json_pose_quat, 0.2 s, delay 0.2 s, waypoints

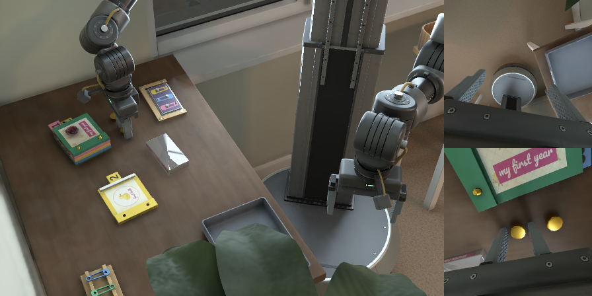R 211 -526 16, 0 0 -100, -76 -65 0, 36. L 508 65 179, 0 0 -100, 0 -100 0, 110. Base. Camera 1330 -50 1181, -68 -13 -72, -19 98 -1
{"right": {"position": [0.211, -0.526, 0.016], "rotation": [0.002, 0.907, -0.421, 0.001], "gripper": 0.036}, "left": {"position": [0.508, 0.065, 0.179], "rotation": [0.000, 1.000, 0.000, 0.000], "gripper": 0.110}, "base": [0.000, 0.000, 0.000]}

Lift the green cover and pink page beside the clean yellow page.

{"right": {"position": [0.211, -0.526, 0.021], "rotation": [0.000, 0.909, -0.417, 0.001], "gripper": 0.044}, "left": {"position": [0.509, 0.064, 0.178]}}
